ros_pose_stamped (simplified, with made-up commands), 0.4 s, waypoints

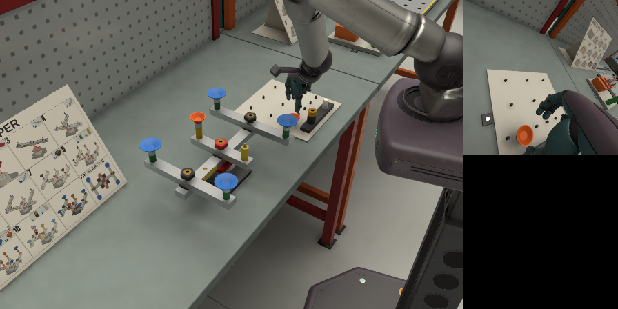R 407 -227 92, -1 -1 -100, 49 -87 1, 52, tips 15 13 124, 24 80 125, 6 81 125, -10 40 66, -22 39 60. Base. Camera 165 952 909, 27 -71 -65, -94 -35 0
pose: {position: {x: 0.4072, y: -0.2268, z: 0.0916}, orientation: {x: 0.967, y: 0.254, z: -0.005, w: 0.004}}
gripper: {position: 0.0520}
thumb: {thumb_x: 0.0149, thumb_y: 0.0134, thumb_z: 0.1243}
index: {index_x: 0.0239, index_y: 0.0801, index_z: 0.1254}
middle: {middle_x: 0.0065, middle_y: 0.0806, middle_z: 0.1251}
ring: {ring_x: -0.0100, ring_y: 0.0400, ring_z: 0.0661}
little: {little_x: -0.0215, little_y: 0.0391, little_z: 0.0598}
base: {forward: 0.0000, left: 0.0000, turn_left: 0.000}

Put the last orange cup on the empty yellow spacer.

pose: {position: {x: 0.4058, y: -0.2295, z: 0.0223}, orientation: {x: 0.966, y: 0.259, z: -0.001, w: 0.004}}
gripper: {position: 0.0521}
thumb: {thumb_x: 0.0149, thumb_y: 0.0138, thumb_z: 0.1244}
index: {index_x: 0.0239, index_y: 0.0795, index_z: 0.1251}
middle: {middle_x: 0.0065, middle_y: 0.0808, middle_z: 0.1252}
ring: {ring_x: -0.0100, ring_y: 0.0398, ring_z: 0.0663}
little: {little_x: -0.0211, little_y: 0.0384, little_z: 0.0593}
base: {forward: 0.0000, left: -0.0001, turn_left: 0.000}
